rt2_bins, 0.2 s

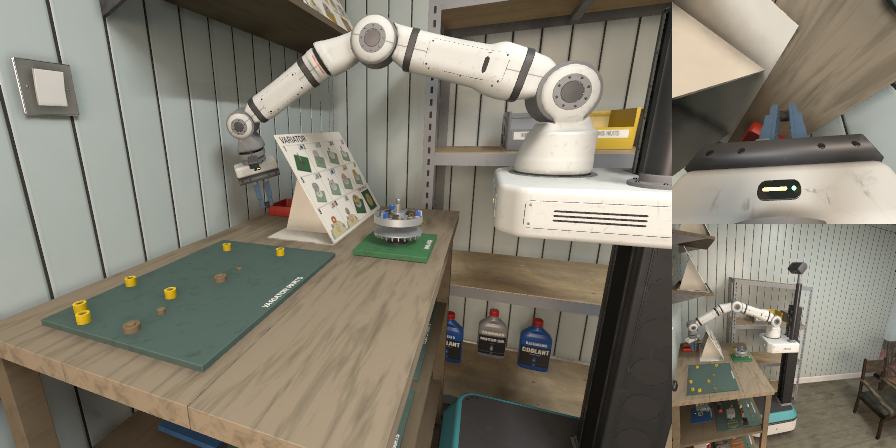R 759 48 920, -5 -27 -96, 76 62 -21, 14. Base. Camera 200 888 1117, 37 -89 -26, -93 -38 -2

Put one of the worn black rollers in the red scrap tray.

0 132 95 126 142 124 80 227 128 128 128
